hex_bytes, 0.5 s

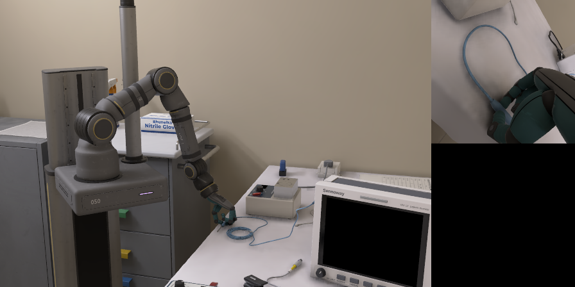R 21 740 1828, -5 99 -12, 94 1 -34, 0, tips 15 29 90, 16 47 91, 6 36 59. Camera 739, 0 24 97, 100 1 0

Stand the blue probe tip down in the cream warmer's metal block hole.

7C87FF626800800800FFF8008008008008008008018017DC
